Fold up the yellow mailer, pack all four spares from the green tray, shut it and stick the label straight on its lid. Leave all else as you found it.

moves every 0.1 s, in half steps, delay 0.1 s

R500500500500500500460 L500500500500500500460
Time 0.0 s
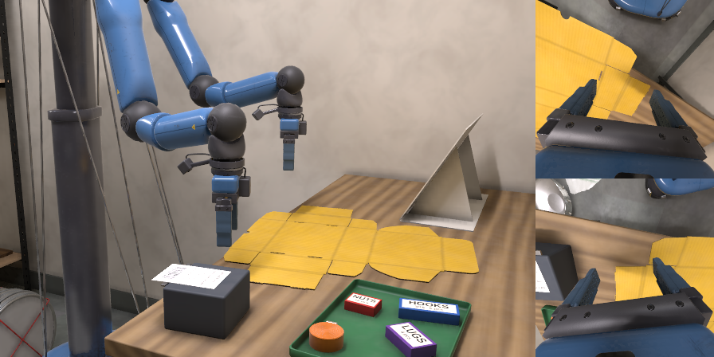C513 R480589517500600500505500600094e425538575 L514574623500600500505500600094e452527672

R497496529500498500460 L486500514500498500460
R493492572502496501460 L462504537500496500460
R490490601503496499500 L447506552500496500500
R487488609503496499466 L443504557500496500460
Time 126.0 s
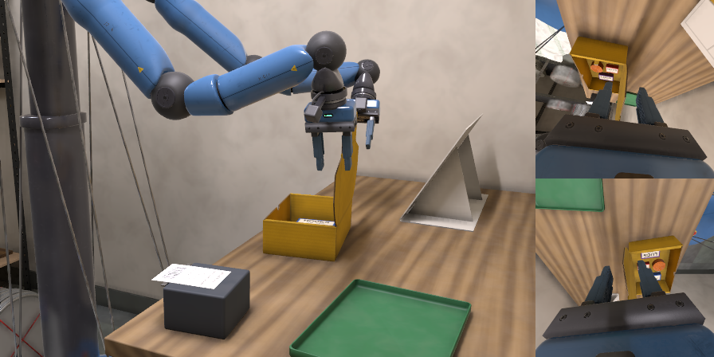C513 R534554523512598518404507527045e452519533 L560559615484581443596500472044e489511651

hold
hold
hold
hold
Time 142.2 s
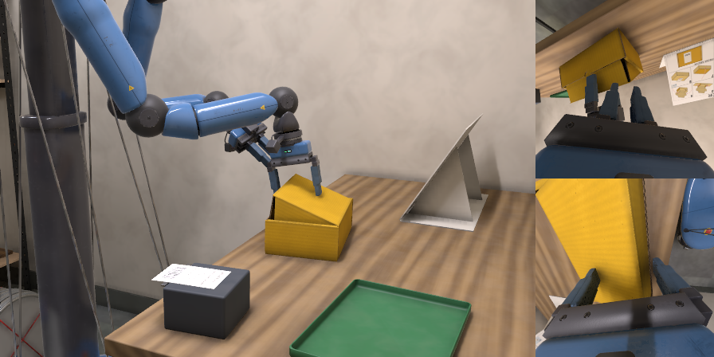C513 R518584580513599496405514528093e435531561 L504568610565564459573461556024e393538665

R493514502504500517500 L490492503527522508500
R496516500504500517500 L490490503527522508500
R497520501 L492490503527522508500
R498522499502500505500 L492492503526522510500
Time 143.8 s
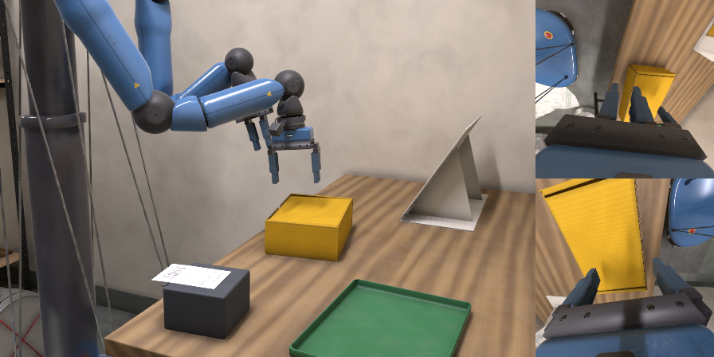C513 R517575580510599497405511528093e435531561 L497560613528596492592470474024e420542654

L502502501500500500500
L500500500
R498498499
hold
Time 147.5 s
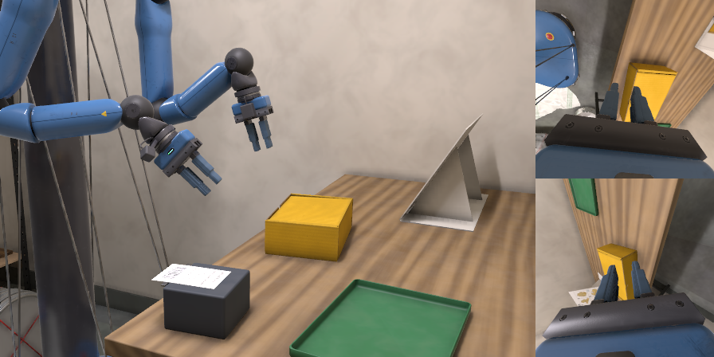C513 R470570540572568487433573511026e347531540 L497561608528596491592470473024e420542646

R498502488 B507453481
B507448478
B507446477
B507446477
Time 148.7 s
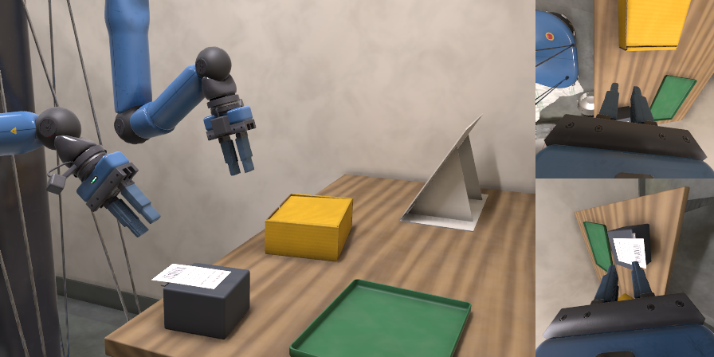C513 R449571475570568477435573521026e329531498 L486560538527596488586471459024e417542592

hold
hold
hold
hold
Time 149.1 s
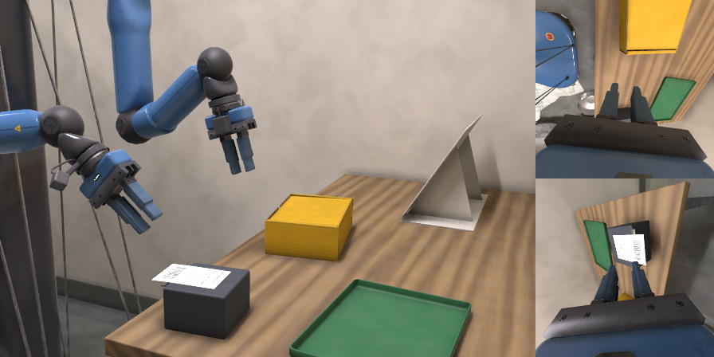C513 R450570477570568477435573521026e329531498 L487561540527596487586470459024e417542592

hold
hold
hold
hold
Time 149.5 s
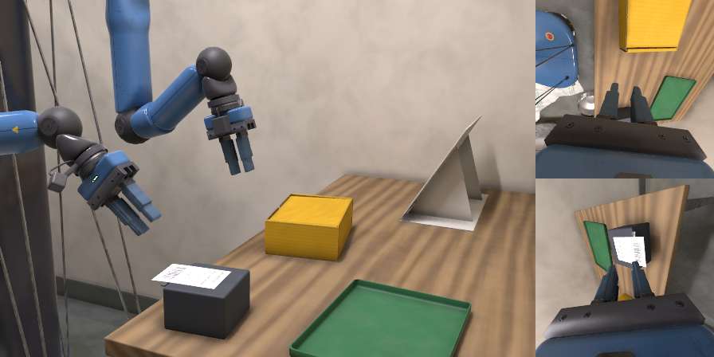C513 R450570476570568477435573521026e329531498 L486560539527596487586470459024e417542592

hold
hold
hold
hold
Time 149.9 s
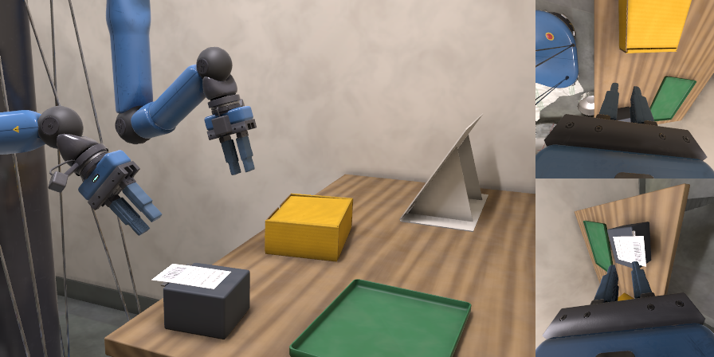C513 R450570476570568477435573521026e329531498 L486561539527596487586471459024e417542592

R503516499495500485500
R503532497491500473500
R501538498489500468500
R501534498489500468500
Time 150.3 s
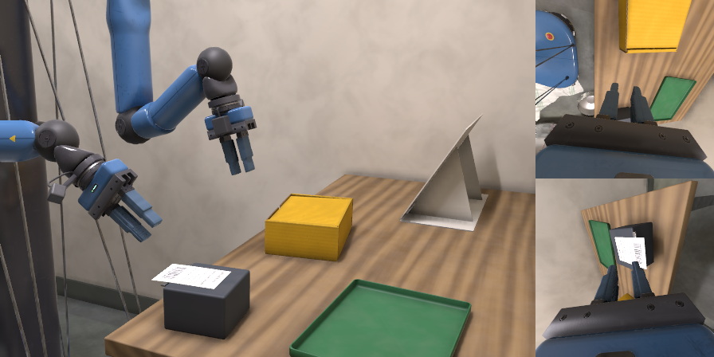C513 R450575476578557474446582518026e325529496 L487561539527596487586471459024e417542592

R500528500492500476500
R501522503495500481500
R502518501494500483500
R500516500495500485500
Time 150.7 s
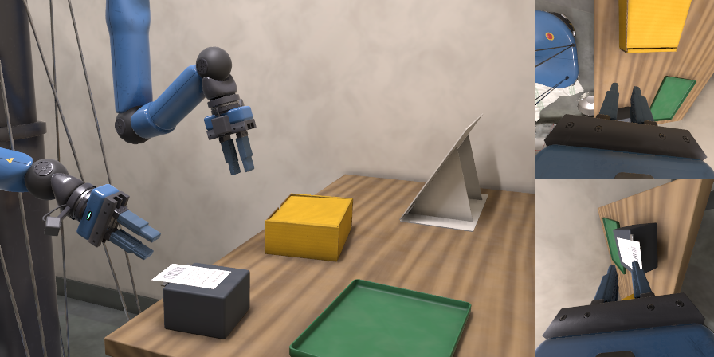C513 R451581476587540471462592512026e325528494 L486560539527596487586470459024e417542592

R500516500495500485500
R500516500495500485500
R501516498495500485500
R503516499496500483500
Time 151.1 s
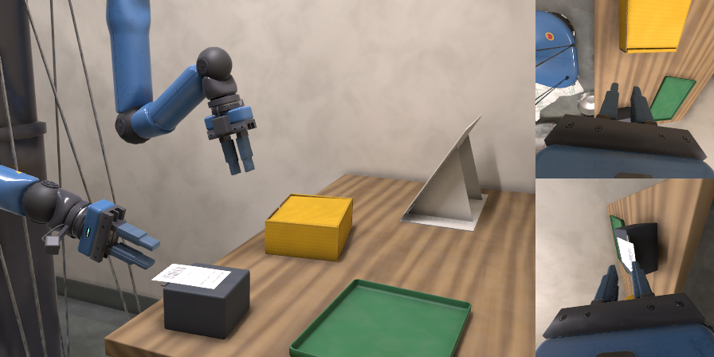C513 R450585476591529470472596509026e327530493 L486560539527596487586470459024e417542592

R505518498494500478500
R509518499491500473500
R513516499492498471500
R519512497493498474500
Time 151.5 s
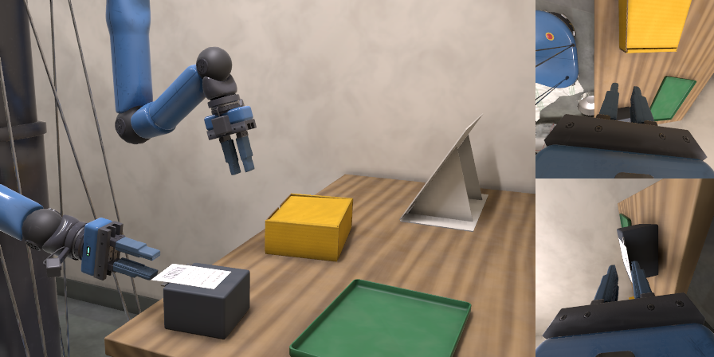C513 R452589476594511469490599503026e335534493 L486560539527596487586470459024e417542592

R526508493494500483500
R536504491
R527500491
R510500495
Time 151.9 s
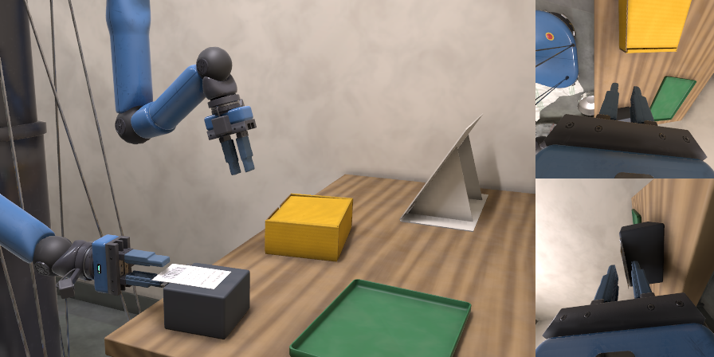C513 R458591474595500469500600500026e344537495 L487561539527596487586471459024e417542592

hold
R498500499500500500473
hold
hold
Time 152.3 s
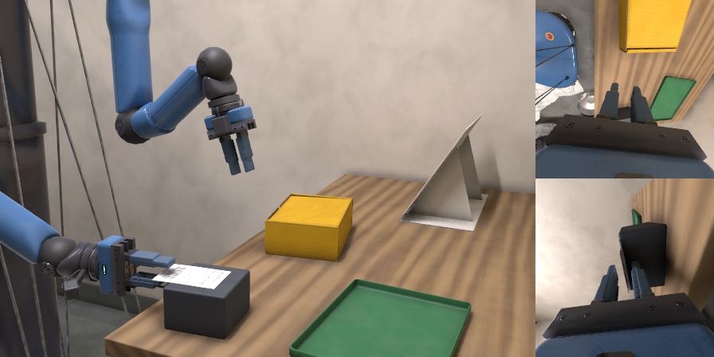C513 R459591474595500469500600500026e344537495 L486560539527596487586470459024e417542592

hold
hold
R500500500
hold
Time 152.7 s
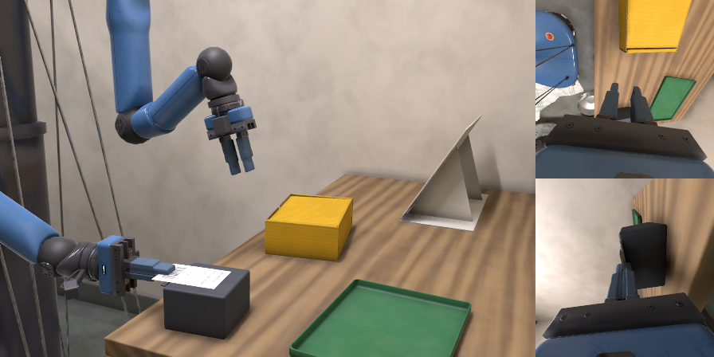C513 R459591474595500469500600500000e344537495 L486561539527596487586470459024e417542592

hold
hold
hold
R502500501
hold
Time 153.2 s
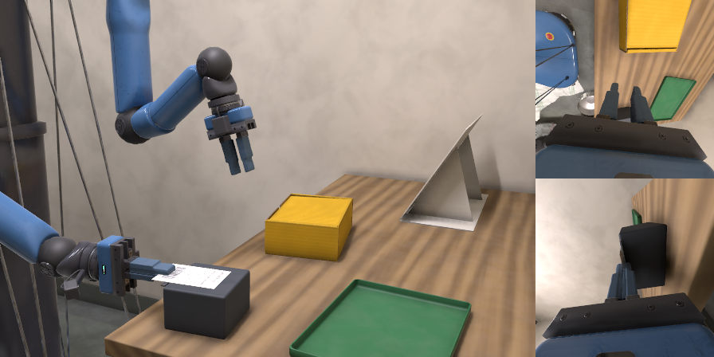C513 R459591474595500469500600500000e344537495 L486561539527596487586470459024e417542592

hold
R503492499500500504500
R500480500503500508500
R493450502505500510500 L501500498
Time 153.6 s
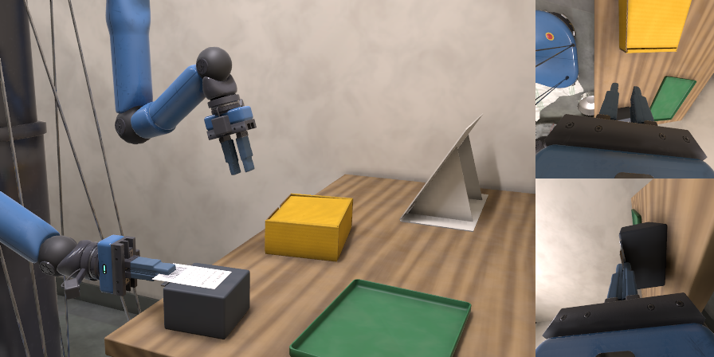C513 R459590474595502469498600500000e341536495 L487561539527596487586471459024e417542592

R493426506503500510500 L506500496500500500540
R518438516502502505500 L523500479500502500540
R550466522501506503500 L543502461500502500540
R575488523499508502500 L562506447500504500540
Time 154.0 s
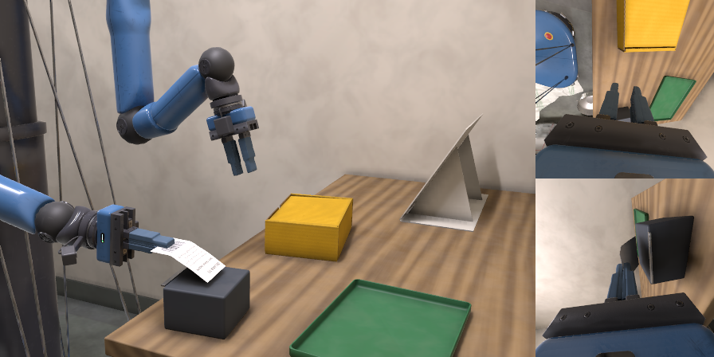C513 R461577476594508468492600503000e337535491 L490561536527596487586470459028e422542588

R589500526500510500500 L576508438500504500540
R596502529500510500500 L580508435500504500540
R595500531499510502500 L577506436500504500530
R591498531500510500500 L572504436500504500500
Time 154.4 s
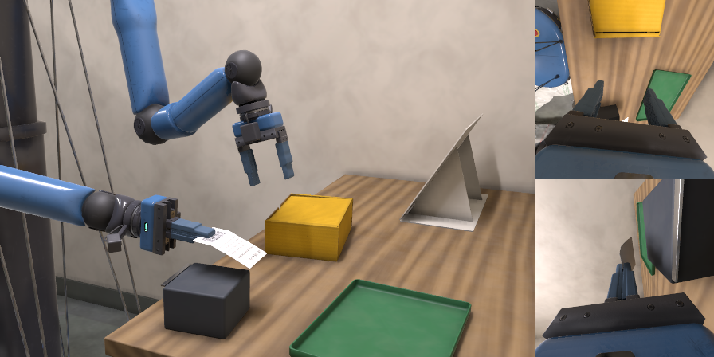C513 R481577482592508461492600503000e358541490 L506563522526596487585471456086e437539575

R591498531500510500500 L573504434498506499500
R592498530502510501500 L576506433498506499500
R593498530502510501500 L578508434498504499500
R592500530499510502500 L575506435498504499500
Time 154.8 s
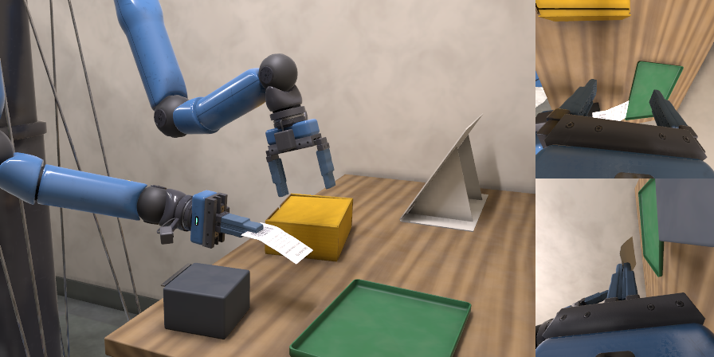C513 R502576489588508454493600504000e381542496 L523564508525596486583471453094e452531563

R586500527499510502500 L571506440501504498500
R560498522500506500500 L549502457501504498500
R528498511 L521500478
R506500502502502501500
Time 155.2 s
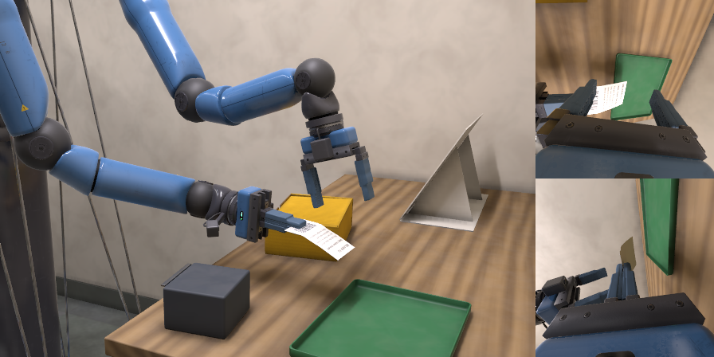C513 R518576494585508449493600504000e398539501 L537565497525596485582471450094e461522555

L498498499
L498498499
hold
hold
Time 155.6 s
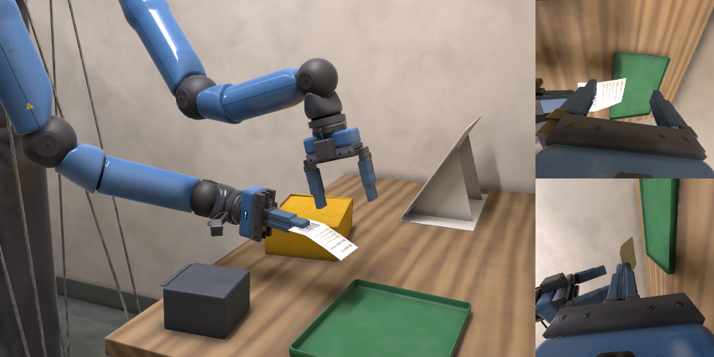C513 R518576494585509448493600505000e399538502 L536565496525596485582471450094e461522555

R500500500
hold
L500500500
hold
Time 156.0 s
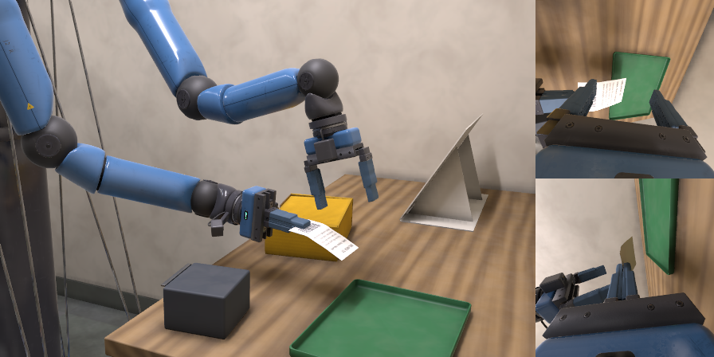C513 R518576494585509448492600505000e399539502 L537565496525596485582471450094e461522555

hold
hold
B499501501
B493506503
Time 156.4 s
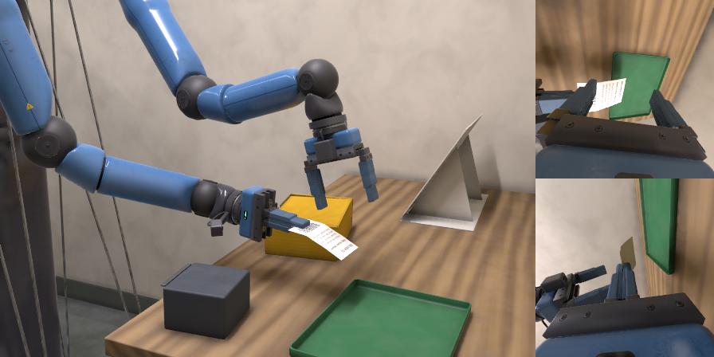C513 R518576494585509448493600505000e399539502 L537566496525596485582471450094e461522555

B484513508
B475521513
B470527516
B467529516
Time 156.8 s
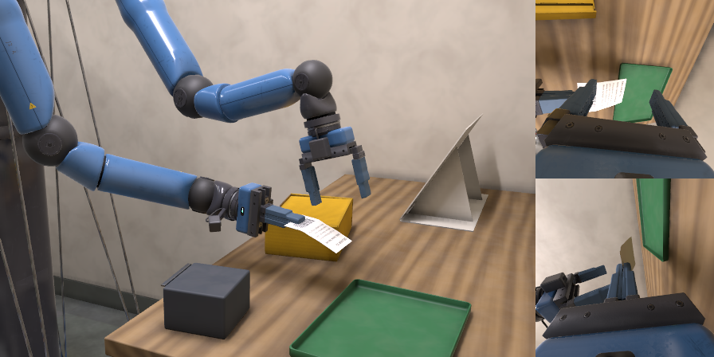C513 R515577510587509451492600505000e395539514 L533566513526596486584471453094e455522570

B469527516
B474522514
B482515509
B492507504
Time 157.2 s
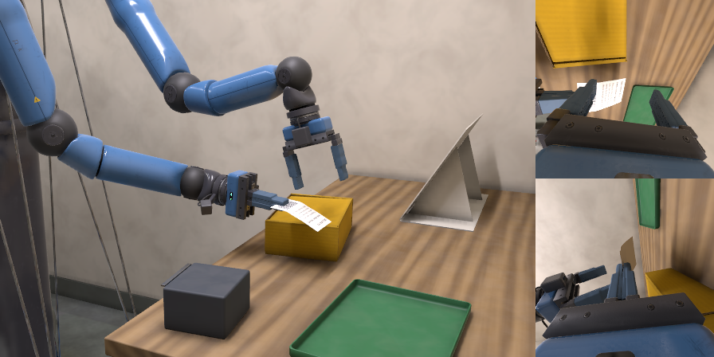C513 R508576532589508455492600504000e389539529 L527565536526595486585470457094e448522588

B499504508
B501511523
B500521540
B499527551
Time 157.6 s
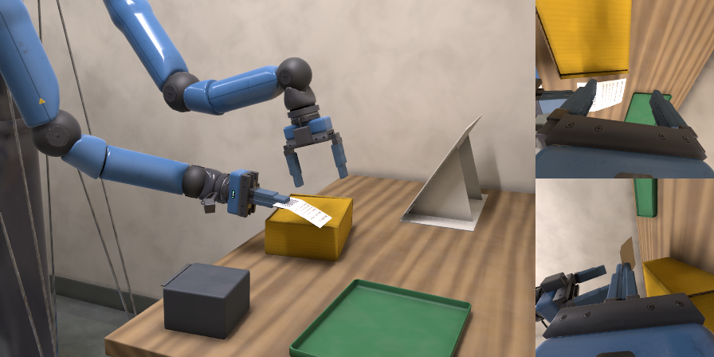C513 R513577543592509461492600505000e394539535 L531566548527596490588471462094e448522598

B498528551
B498523541
B498513523
hold
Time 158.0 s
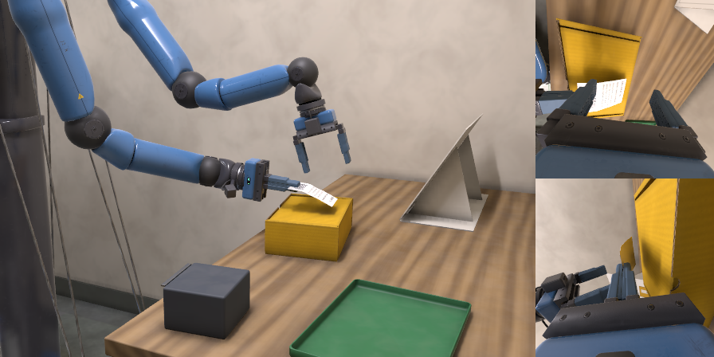C513 R518576577596509472491600501000e401538550 L536566584528596491592471474094e447522618

hold
hold
hold
hold
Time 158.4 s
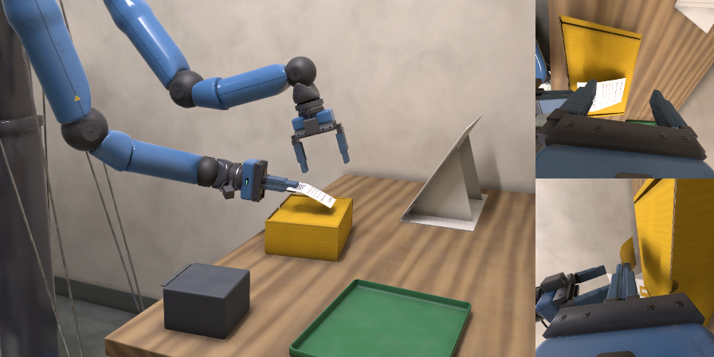C513 R518576571596509472492600503000e401539548 L535565578528596493592471473094e447522616

hold
hold
hold
L498498493500500500500
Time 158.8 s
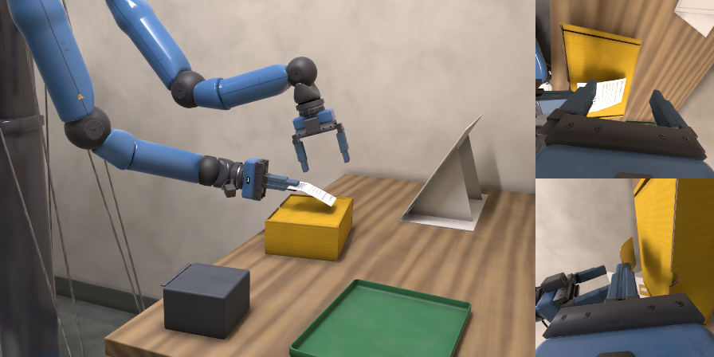C513 R518576574596509473492600502000e401539549 L536565581528596492592471474094e447522617

hold
hold
hold
hold
